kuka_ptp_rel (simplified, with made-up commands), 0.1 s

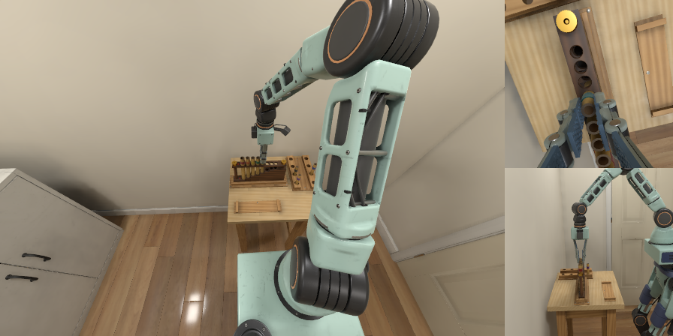R joints 14 32 26 106 -20 46 -66, 504 52 194, 1 -1 -100, -100 2 -1, 16. Torso joints 411. Base. Camera -8 130 761, 62 -4 -78, -6 -100 0

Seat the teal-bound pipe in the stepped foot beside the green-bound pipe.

PTP_REL {A1 0.23, A2 -0.60, A3 0.24, A4 0.11, A5 0.30, A6 0.39, A7 -0.22}
GRIP(8.7)
